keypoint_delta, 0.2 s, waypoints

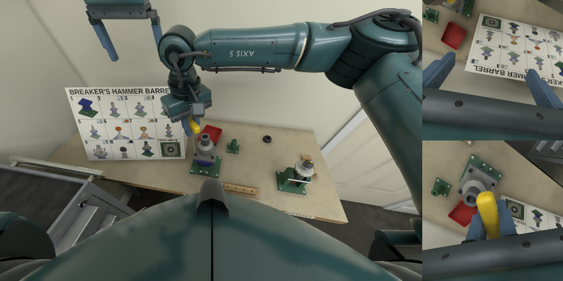R -56 301 293, 0 100 0, -82 1 -58, 17. L -182 137 393, 0 100 0, -100 0 0, 110. Base. Head 0 50. Camera 544, 0 77 64, 100 0 0

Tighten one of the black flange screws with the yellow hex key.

R500500500487501490514501509 L500500500 E500499
